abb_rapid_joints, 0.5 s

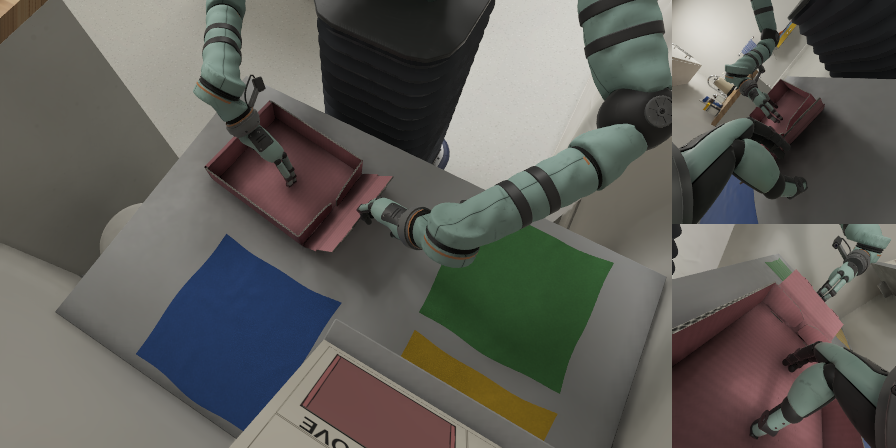R joints 24 21 -30 92 76 -81 -19, 419 -67 814, 1 2 -100, 26 96 2, 78, tips 12 -6 104, 18 84 105, 3 84 105. L joints 45 53 -52 84 130 -75 -56, 448 193 881, -1 -10 -100, 12 99 -10, 38, tips 13 -13 104, 17 -65 105, 4 -62 105. Torso joints 314. Base. Camera 718 282 1598, -30 -21 -93, -51 86 -3
T_ROB_R: MoveAbsJ [23.7,21.3,-30.1,92.1,76.3,-80.7,-18.8], vmax, fine, tool0;
T_ROB_R: g_MoveTo 77.6;
T_ROB_R: Set_thumb [12.5,-6.0,104.3];
T_ROB_R: Set_index [17.7,84.4,105.2];
T_ROB_R: Set_middle [3.3,84.1,105.1];
T_ROB_L: MoveAbsJ [44.9,53.0,-52.4,83.5,129.6,-75.2,-55.6], vmax, fine, tool0;
T_ROB_L: g_MoveTo 37.9;
T_ROB_L: Set_thumb [12.7,-13.2,104.4];
T_ROB_L: Set_index [17.2,-65.0,105.4];
T_ROB_L: Set_middle [3.7,-62.5,105.0];
Set_torso [314.3];
Set_base [0.0,0.0,0.0];

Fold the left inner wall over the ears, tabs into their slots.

T_ROB_R: MoveAbsJ [24.2,21.0,-30.5,90.9,76.1,-81.0,-18.8], vmax, fine, tool0;
T_ROB_R: g_MoveTo 79.8;
T_ROB_R: Set_thumb [12.6,-5.1,104.5];
T_ROB_R: Set_index [17.6,83.9,105.2];
T_ROB_R: Set_middle [3.3,89.9,105.2];
T_ROB_L: MoveAbsJ [52.7,53.4,-59.5,91.0,118.2,-75.2,-38.9], vmax, fine, tool0;
T_ROB_L: g_MoveTo 43.5;
T_ROB_L: Set_thumb [12.8,-13.1,104.4];
T_ROB_L: Set_middle [2.8,-73.9,106.0];
Set_base [0.1,0.0,0.0];
